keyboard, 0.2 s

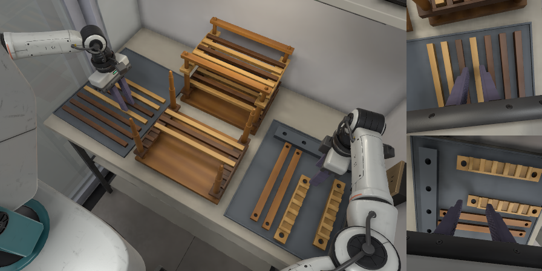R 363 749 323, 0 100 0, -49 0 -87, 53. L -233 790 587, 18 98 -10, -52 0 -86, 24. Base. Camera 846, 3 86 51, 100 -4 0

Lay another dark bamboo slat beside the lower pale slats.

B -47 0 0.0
